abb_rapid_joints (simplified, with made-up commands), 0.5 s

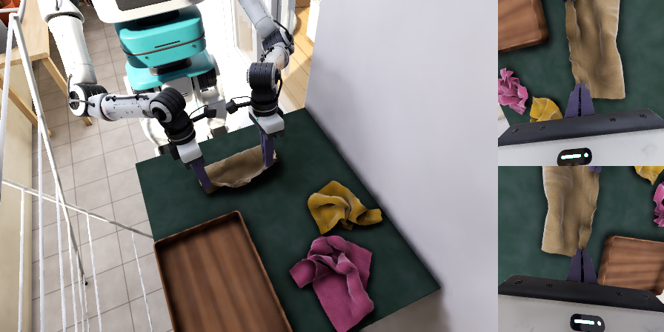R joints 53 6 -45 76 35 -96 -47, 582 -37 69, 25 11 -96, 97 0 25, 2. L joints 49 17 -38 83 35 -101 -55, 585 152 73, 25 -4 -97, -97 -1 -25, 2. Torso joints 377. Base. Camera 1050 -75 784, -54 19 -82, 38 92 -3
T_ROB_R: MoveAbsJ [52.7,5.6,-44.9,75.8,34.7,-95.8,-47.2], v10, fine, tool0;
T_ROB_R: g_MoveTo 2.4;
T_ROB_L: MoveAbsJ [49.0,16.8,-37.8,83.1,35.0,-100.6,-55.3], v10, fine, tool0;
T_ROB_L: g_MoveTo 1.9;
Set_torso [376.7];
Set_base [0.0,0.0,0.0];

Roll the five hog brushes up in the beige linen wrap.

T_ROB_R: MoveAbsJ [48.3,9.9,-49.1,95.7,26.4,-100.0,-38.5], v200, fine, tool0;
T_ROB_R: g_MoveTo 3.1;
T_ROB_L: MoveAbsJ [42.8,23.6,-37.7,103.8,30.1,-102.5,-48.8], v200, fine, tool0;
T_ROB_L: g_MoveTo 2.5;
